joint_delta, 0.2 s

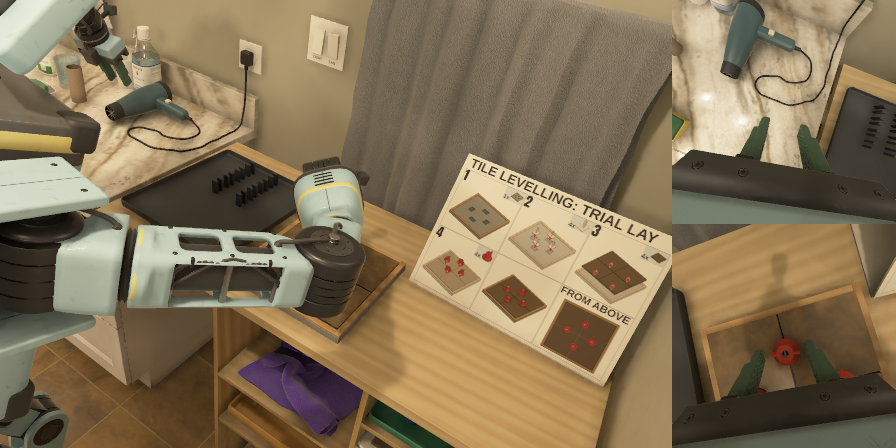R joints 99 36 -87 83 -118 66 47, 647 -217 62, 41 3 -91, 8 -100 0, 56. L joints 92 70 -57 105 -111 88 45, 540 446 217, 41 11 -90, 26 -97 0, 40. Torso joints 443. Base. Camera -92 -742 752, 66 48 -59, 66 -74 13

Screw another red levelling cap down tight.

R516518512502571495349500 B500500500
